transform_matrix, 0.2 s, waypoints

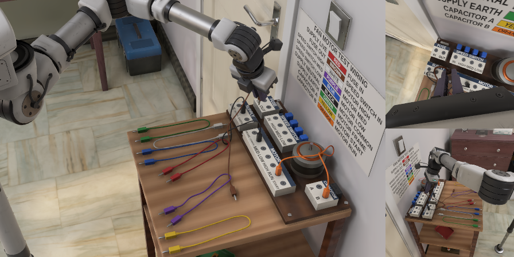R 813 -178 965, 40 10 -91, 25 -97 1, 10. Base. Camera 80 -944 1802, 41 61 -68, 83 -56 -1
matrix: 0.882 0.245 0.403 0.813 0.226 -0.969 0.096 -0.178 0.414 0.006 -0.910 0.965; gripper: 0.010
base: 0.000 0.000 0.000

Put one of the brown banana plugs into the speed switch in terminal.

matrix: 0.746 -0.278 0.605 0.858 -0.217 -0.961 -0.174 -0.184 0.630 -0.001 -0.777 0.938; gripper: 0.000
